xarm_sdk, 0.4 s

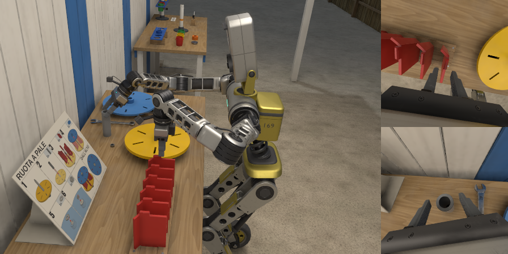R 675 -50 981, 63 22 -74, 33 -94 0, 68. L 365 330 1037, 0 0 -100, 0 -100 0, 30. Base. Camera 251 1418 1766, 1 -87 -50, -100 -5 6
right.set_servo_cartesian([674.5, -49.6, 981.2, 180.0, -42.0, 19.5])
right.set_gripper_position(528)
left.set_servo_cartesian([364.7, 329.7, 1037.2, -179.9, -0.2, -0.1])
left.set_gripper_position(232)
base.move(0.0, 0.0, 0.0)

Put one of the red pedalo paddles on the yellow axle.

right.set_servo_cartesian([686.6, -44.8, 940.8, 180.0, -42.0, 19.5])
left.set_servo_cartesian([364.6, 329.7, 1037.3, -179.9, -0.2, -0.1])
base.move(-0.2, 0.0, 0.0)
